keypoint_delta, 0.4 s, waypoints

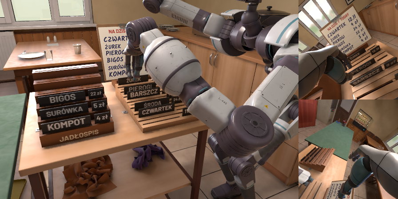R -156 -57 1051, 0 100 0, -95 0 -30, 119, tips 21 -14 152, 30 130 154, 6 130 155. L -64 306 901, -7 99 12, 39 14 -91, 15, tips 21 -40 153, 33 -75 154, 9 -76 155. Base. Camera 454, 0 42 91, 100 -1 0

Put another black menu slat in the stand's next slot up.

R500500500500500500500500500t500500500 L565536563504500499500498507t500500500i500500500m500499500
